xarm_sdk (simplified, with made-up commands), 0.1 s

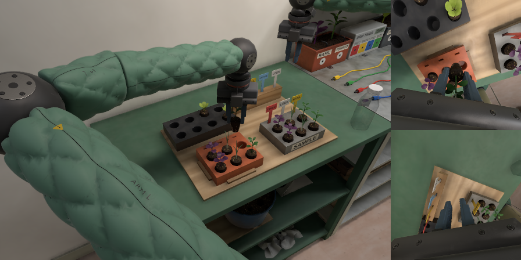R 818 -233 215, 0 0 -100, -79 -62 0, 18. L 681 61 145, 0 0 -100, -52 -86 -1, 30. Camera 124 388 670, 71 -25 -66, -38 -92 -6
right.set_servo_cartesian([817.9, -232.7, 215.1, 179.9, 0.1, -51.9])
right.set_gripper_position(139)
left.set_servo_cartesian([681.4, 61.5, 145.5, -179.7, -0.1, -31.1])
left.set_gripper_position(229)

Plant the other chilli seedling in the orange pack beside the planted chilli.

right.set_servo_cartesian([839.8, -230.9, 198.4, 180.1, 0.1, -61.8])
left.set_servo_cartesian([661.2, 50.6, 138.6, -180.0, -0.1, -31.1])
left.set_gripper_position(217)
